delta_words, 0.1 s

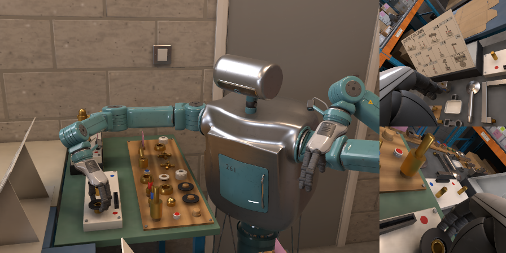R -260 642 1076, 0 100 0, 68 0 -74, 50, tips 15 14 124, 21 78 125, 4 79 125. L 316 433 875, 0 100 0, 61 0 80, 96, tips 15 12 123, 21 -106 124, 4 -106 125. Base. Camera 696, 1 34 94, 100 -3 0

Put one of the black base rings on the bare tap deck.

R down 14 close 15t501515498i499490499m500494499 L right 0 B500500500
